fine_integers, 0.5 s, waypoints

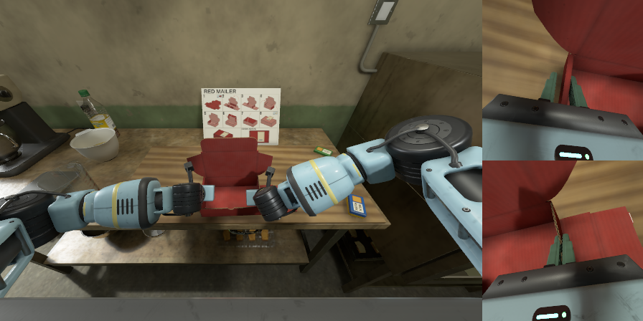R 501 -70 917, 68 2 -73, 3 -100 0, 3. L 505 147 934, 68 5 -73, 3 -100 -5, 23. Base. Head 0 42. Camera 123 0 1428, 74 0 -67, 0 -100 0
50108,-7032,91717,-29087,-489,-11532,289,50493,14730,93384,-28737,-124,-11317,2338,0,0,0,1,7336

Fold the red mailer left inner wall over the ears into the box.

50118,-7777,91016,-29042,-558,-11705,150,50913,16129,92161,-28366,-309,-11000,2110,0,0,0,7,7335
